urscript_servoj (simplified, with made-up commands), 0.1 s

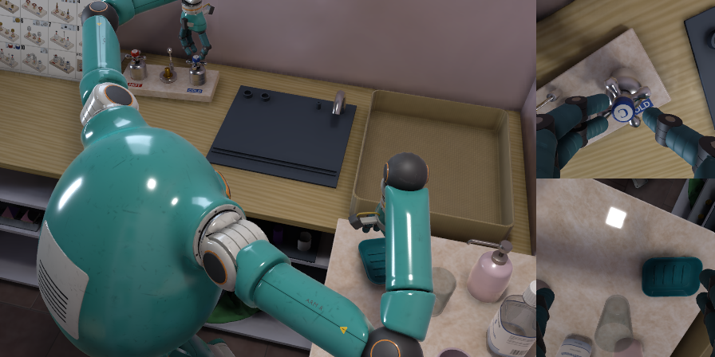R joints 10 94 42 127 -67 111 166, 303 -382 254, 0 1 -100, 50 87 0, 126, tips 0 -75 146, 12 74 147, -12 74 147. L joints 83 90 -63 69 -81 88 -83, 512 550 142, 0 -1 -100, 12 -99 1, 30, tips 0 24 145, 12 -22 146, -12 -23 146. Torso joints 425. Base. Camera -314 -738 1187, 45 51 -73, 76 -65 1
right: servoj([0.1731, 1.6485, 0.7261, 2.2187, -1.1766, 1.9396, 2.8989])
right: rq_move(0)
right: set_thumb([0.000, -0.075, 0.146])
right: set_index([0.012, 0.074, 0.147])
right: set_middle([-0.012, 0.074, 0.147])
left: servoj([1.4493, 1.5657, -1.0998, 1.2051, -1.4161, 1.5396, -1.4439])
left: rq_move(195)
left: set_thumb([0.000, 0.024, 0.145])
left: set_index([0.012, -0.022, 0.146])
left: set_middle([-0.012, -0.023, 0.146])
set_torso([0.425])
set_base([0.000, 0.000, 0.0000])

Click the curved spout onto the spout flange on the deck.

right: servoj([0.1732, 1.6496, 0.7250, 2.2185, -1.1766, 1.9384, 2.8989])
left: servoj([1.4894, 1.5711, -1.0862, 1.1922, -1.4228, 1.5953, -1.4481])
left: rq_move(143)
left: set_thumb([0.000, 0.038, 0.145])
left: set_index([0.012, -0.037, 0.146])
left: set_middle([-0.012, -0.038, 0.146])
set_base([0.000, 0.000, -0.0001])
